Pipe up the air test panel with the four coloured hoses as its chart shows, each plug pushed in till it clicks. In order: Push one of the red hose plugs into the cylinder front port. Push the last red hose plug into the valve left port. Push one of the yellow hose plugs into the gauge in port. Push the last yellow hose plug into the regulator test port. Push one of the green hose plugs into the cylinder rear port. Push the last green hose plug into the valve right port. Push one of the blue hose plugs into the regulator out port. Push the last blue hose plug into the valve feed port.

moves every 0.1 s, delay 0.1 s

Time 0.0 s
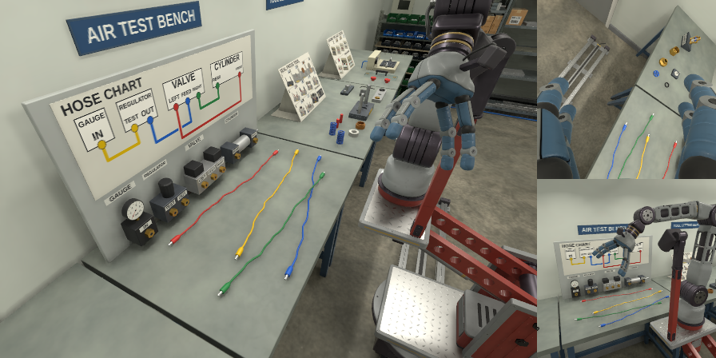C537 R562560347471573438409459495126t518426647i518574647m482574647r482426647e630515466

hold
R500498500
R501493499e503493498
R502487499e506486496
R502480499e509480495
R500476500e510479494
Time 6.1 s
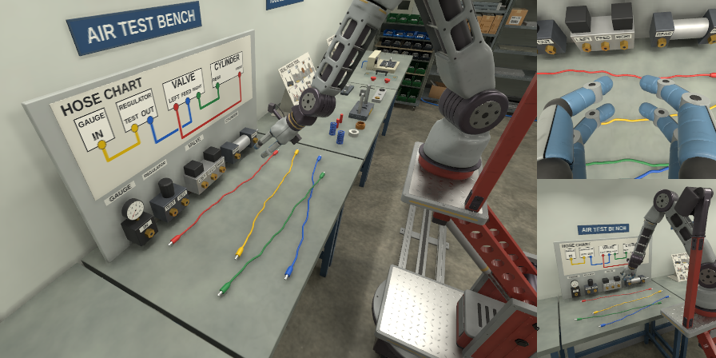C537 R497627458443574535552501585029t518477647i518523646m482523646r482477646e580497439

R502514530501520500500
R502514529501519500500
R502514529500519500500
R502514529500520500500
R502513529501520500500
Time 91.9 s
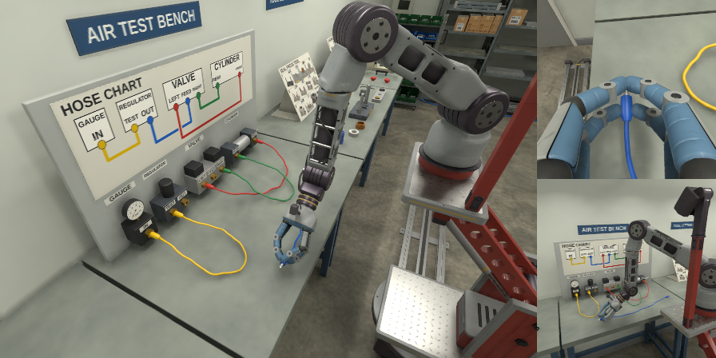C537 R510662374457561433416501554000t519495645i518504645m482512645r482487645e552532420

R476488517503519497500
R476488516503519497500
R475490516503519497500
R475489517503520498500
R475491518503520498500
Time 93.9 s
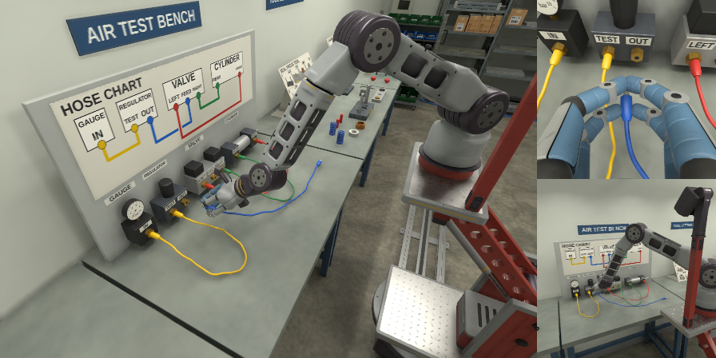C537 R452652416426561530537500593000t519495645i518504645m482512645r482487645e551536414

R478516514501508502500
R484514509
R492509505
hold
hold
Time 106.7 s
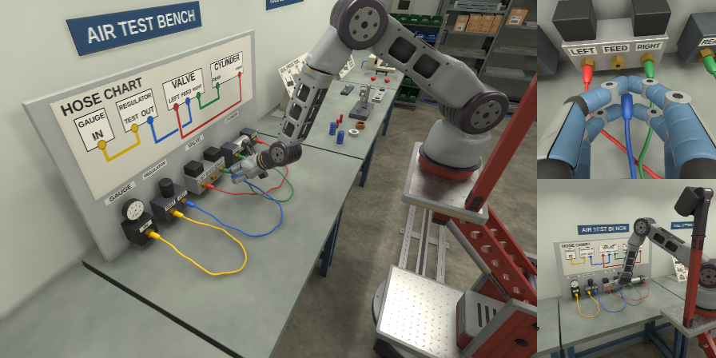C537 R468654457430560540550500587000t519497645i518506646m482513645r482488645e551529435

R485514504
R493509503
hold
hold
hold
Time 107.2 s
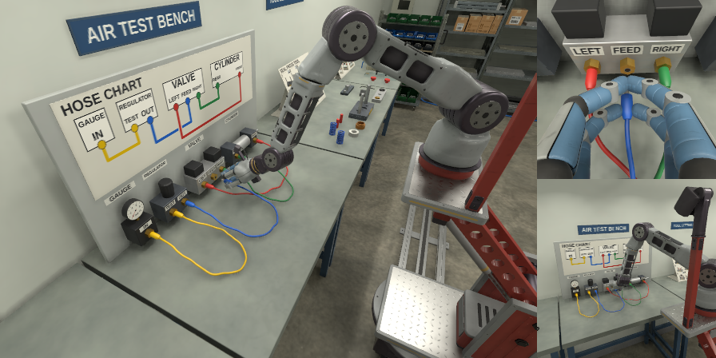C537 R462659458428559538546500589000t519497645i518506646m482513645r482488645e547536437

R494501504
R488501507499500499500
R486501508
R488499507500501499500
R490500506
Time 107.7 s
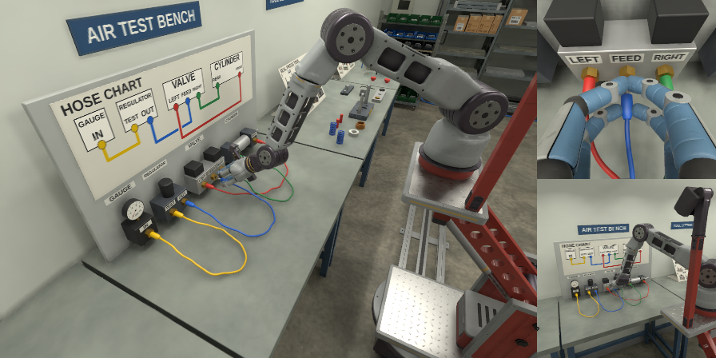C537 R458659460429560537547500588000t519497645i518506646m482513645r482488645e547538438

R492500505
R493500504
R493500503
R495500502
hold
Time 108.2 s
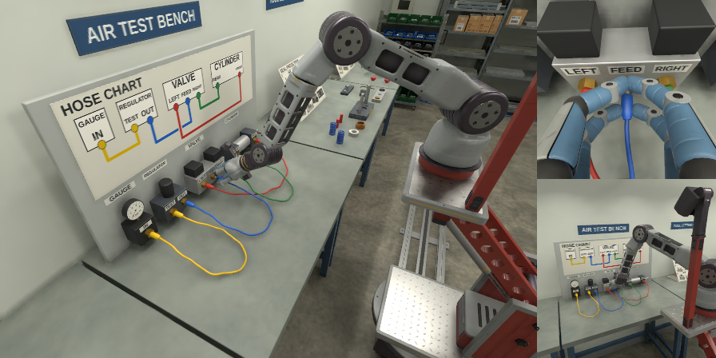C537 R454659463430560538547500588000t519497645i518506646m482513645r482488645e546539440

R498500501
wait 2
R495499502
R492499504
R489499506
R487499506
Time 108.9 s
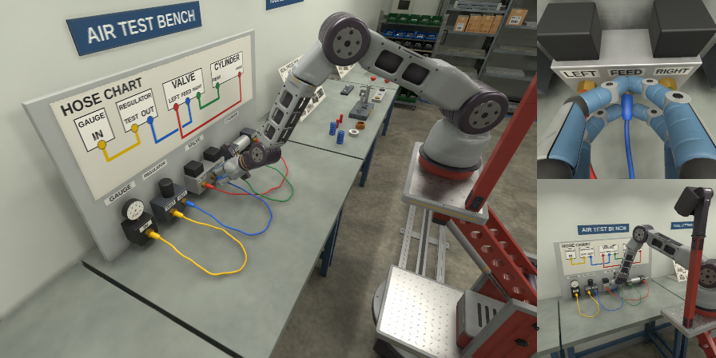C537 R454659463430561538547499588000t519497645i518506646m482513644r482488645e546540440

R488499506
R492499504r500535479
R495499503
R499499501m500465480
R501500499
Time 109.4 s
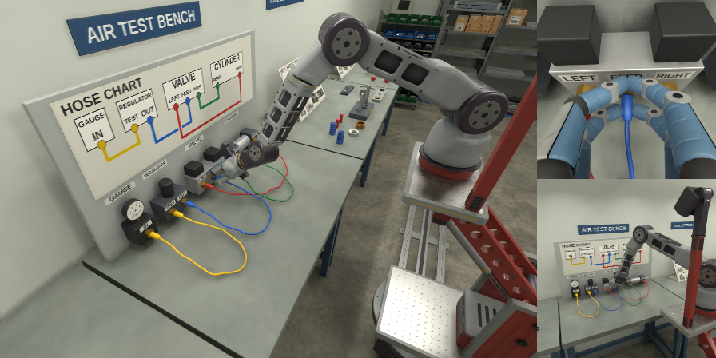C537 R453659464431561537547499588000t519497645i518506646m482513644r482488644e545540441

R503500498m500465479
R503500498r500535478
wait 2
R502501499t500521486i500468478m500468481r500532481
R501501499t500506494i500486490m500483492r500517492
Rt500487500i500508499m500503500r500497500
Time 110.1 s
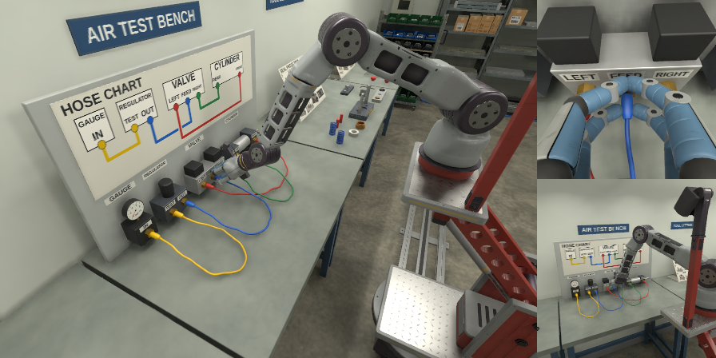C537 R453659463429560538547500588000t519497645i518506646m482513645r482488645e545540440

Rt500481502i500517502m500510502r500489502
Ri500517503m500511502r500488502
R500500500m500509501
Rm500503500r500497500
R500498500
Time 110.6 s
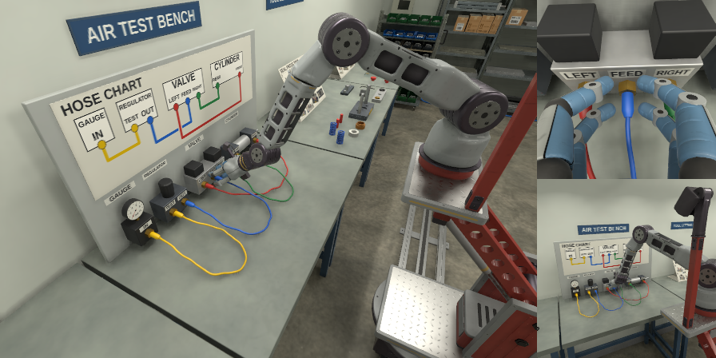C537 R453659463430560538547500588027t519478647i518521647m482523647r482477647e545540440

R504492498m500499500
R508485496t500499500i500502500m500501500r500499500
R515476492499500499500t500495499i500506500m500504500r500495500
R520470489499500498500t500492500i500509500m500508500r500492500
R526465486499500497500t500490500i500511500m500510500r500489500
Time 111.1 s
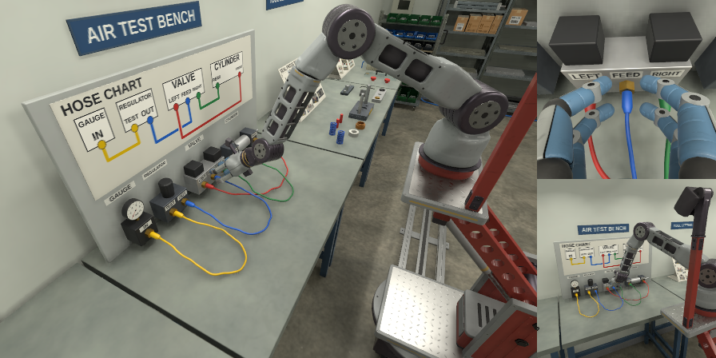C537 R457653461430561538547500588033t519475647i518524647m482525647r482476647e548534439

R529465485498500496500t500489500i500511500m500511500r500489500
R531464484497500495500t500489500i500512500m500512500r500488500
R530465484497500495500t500489500i500512500m500512500r500488500
R528468485497500495500t500490500i500511500m500511500r500489500
R525473488498500495500
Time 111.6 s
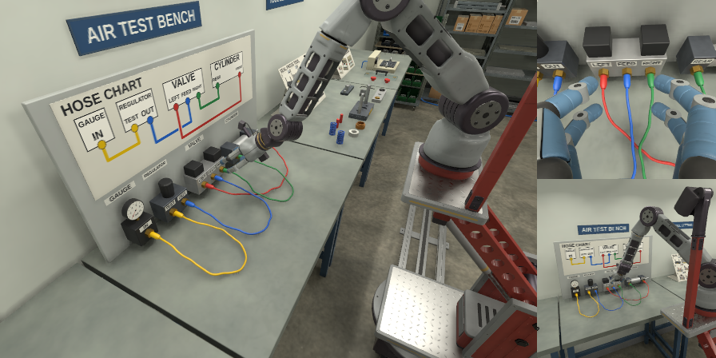C537 R472635453434566535547500588066t519459647i518541647m482541647r482459647e563513435

R519480491
R513487493499501498500
R506493497
hold
hold
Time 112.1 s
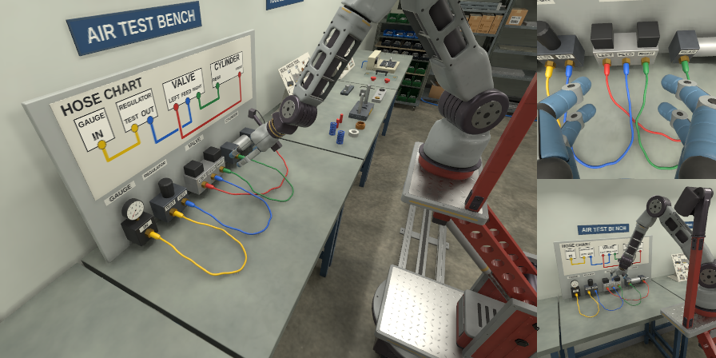C537 R481626449437570534547500588079t519453647i518548647m482547647r482452647e573503434

hold
hold
hold
hold
hold
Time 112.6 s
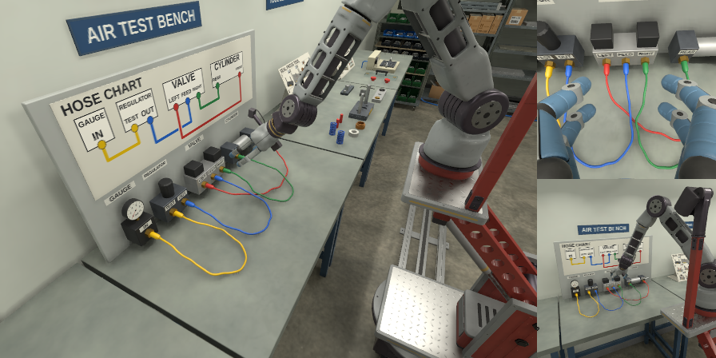C537 R481626449438571534547500588079t519453647i518548647m482548647r482452647e573503434

hold
hold
hold
hold
hold
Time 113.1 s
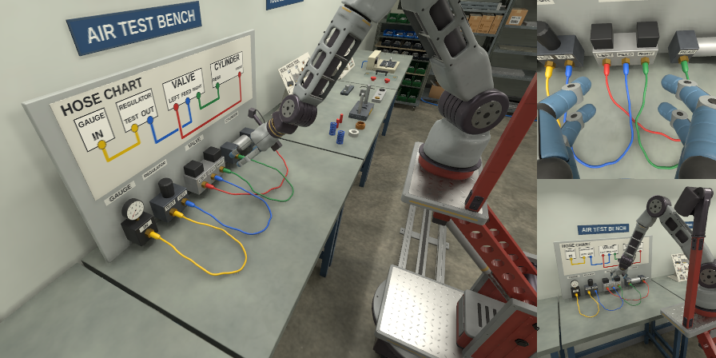C537 R481626449438571534547500588079t519453647i518548647m482548647r482452647e573503434

done
